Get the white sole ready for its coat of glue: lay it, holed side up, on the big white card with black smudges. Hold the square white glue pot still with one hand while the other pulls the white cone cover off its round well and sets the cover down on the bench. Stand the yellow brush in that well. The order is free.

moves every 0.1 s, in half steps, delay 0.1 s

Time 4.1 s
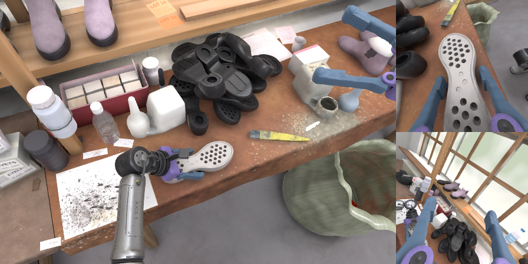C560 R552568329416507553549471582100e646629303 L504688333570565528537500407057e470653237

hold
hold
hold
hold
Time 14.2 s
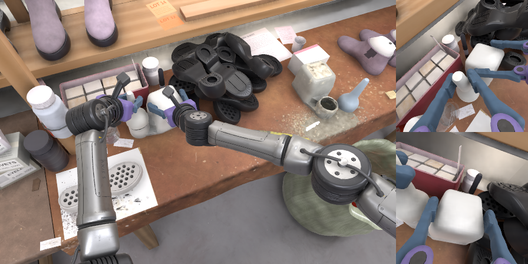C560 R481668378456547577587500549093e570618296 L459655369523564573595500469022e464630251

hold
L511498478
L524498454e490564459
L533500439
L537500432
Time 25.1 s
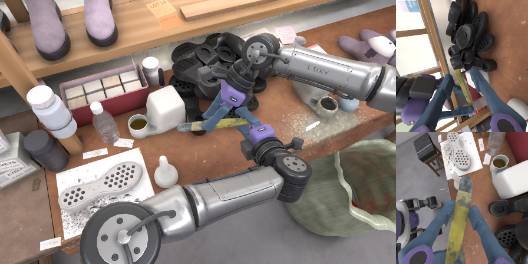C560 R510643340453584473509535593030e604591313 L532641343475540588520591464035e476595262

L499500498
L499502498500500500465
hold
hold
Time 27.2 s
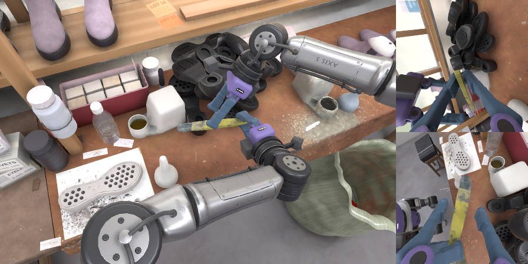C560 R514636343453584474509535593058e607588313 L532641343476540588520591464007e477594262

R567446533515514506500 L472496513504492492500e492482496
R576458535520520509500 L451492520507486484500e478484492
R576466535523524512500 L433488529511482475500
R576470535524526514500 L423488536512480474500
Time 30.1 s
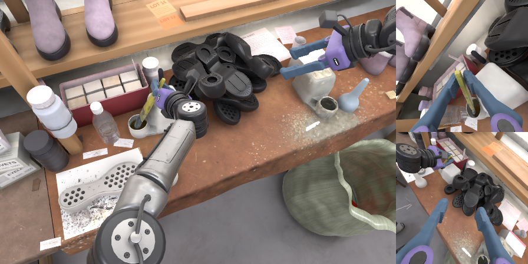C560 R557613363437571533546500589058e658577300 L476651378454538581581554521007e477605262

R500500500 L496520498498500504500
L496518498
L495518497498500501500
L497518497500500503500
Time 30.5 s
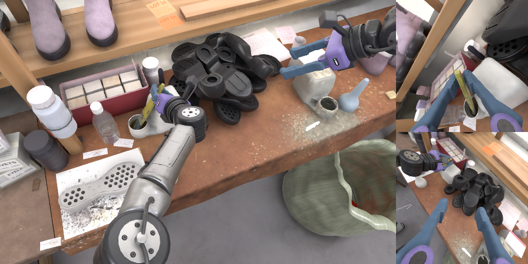C560 R557613363437571533546500589058e658577300 L475656378453538580580556520007e478608262

L499510498
L500504500500500500524
hold
hold
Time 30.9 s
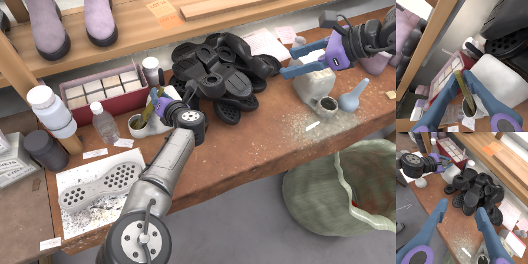C560 R557613363437571533546500589058e658577300 L474658378453537580580557520007e478609262

hold
L500498500
hold
hold
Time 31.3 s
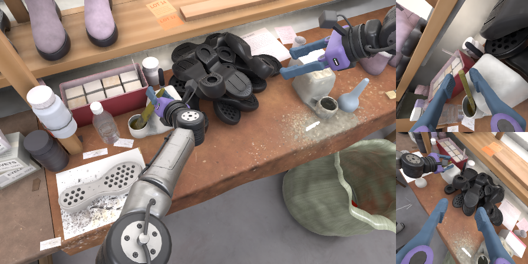C560 R557613363437571533546500589058e658577300 L474658378453537580580557520031e478609262

hold
L512492480
L524482460
L526472447499500498500
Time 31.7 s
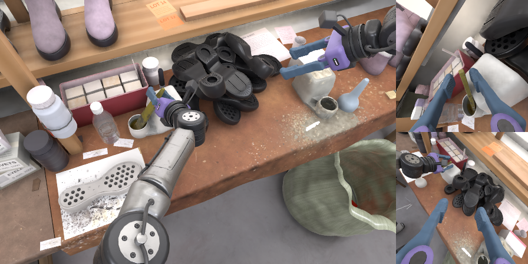C560 R557613363437571533546500589058e658577300 L475657376453537580580557520031e476608261

L528468440499502496500
L525458430497502484500
L517446421495502473500e422442463
L512438417496502467500e418442451
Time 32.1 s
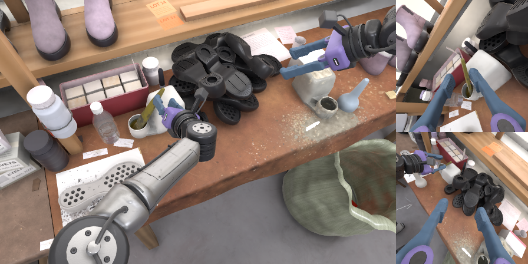C560 R557613363437571532546500589058e658577300 L481650363456541580583553518031e463598257

L512440420496502464500e425450448
L509452438496502470500
L507466458496502480500
L503484479
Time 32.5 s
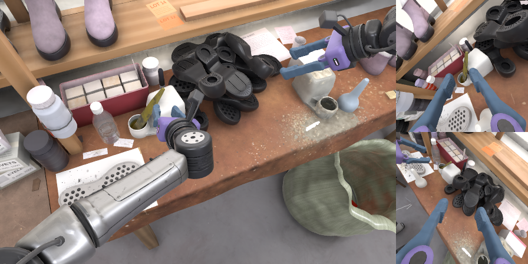C560 R557613363437571533546500589058e658577300 L484638346469552580594532516031e447587246

hold
L500500500499500498500
hold
hold
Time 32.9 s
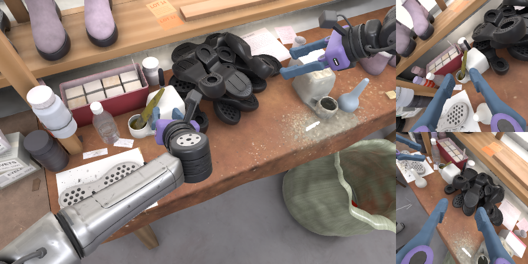C560 R557613363437571533546500589058e658577300 L485636343472554580595528515031e445586244

hold
hold
hold
hold
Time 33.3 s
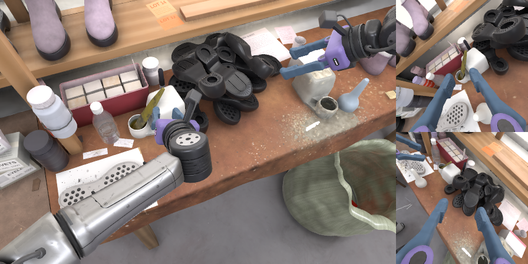C560 R557613363437571533546500589058e658577300 L484635343472554579595528515031e445586244

hold
hold
hold
hold
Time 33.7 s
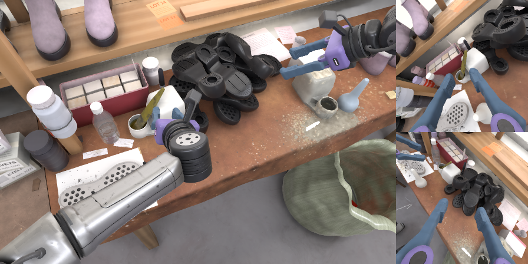C560 R557613363437571533546500589058e658577300 L484635343472554579595528515031e445586244

hold
hold
hold
hold
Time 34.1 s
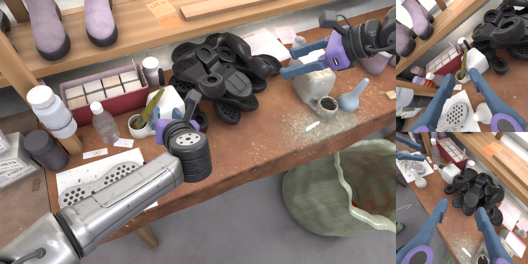C560 R557613363437571533546500589058e658577300 L484635343472554579595528515031e445586244

hold
hold
hold
hold
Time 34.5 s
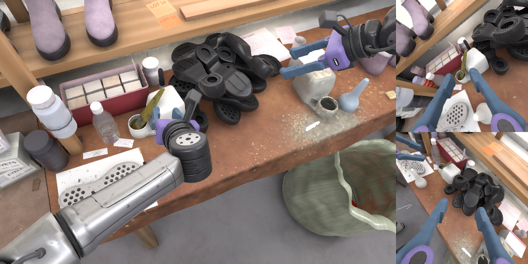C560 R557613363437571533546500589058e658577300 L484635343472554579595528515031e445586244

done
